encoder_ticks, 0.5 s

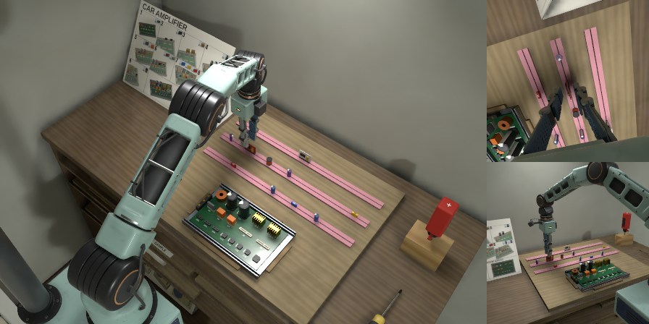R joints -7 58 15 62 -14 62 -68, 652 157 86, -1 0 -100, 100 -1 -1, 26. Torso joints 381. Base. Camera -132 -469 1170, 49 41 -77, 63 -77 0
1971,2703,2214,2753,1890,2759,1275,26,381,0,0,2048

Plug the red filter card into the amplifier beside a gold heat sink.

1971,2708,2213,2759,1888,2746,1276,26,381,0,0,2048
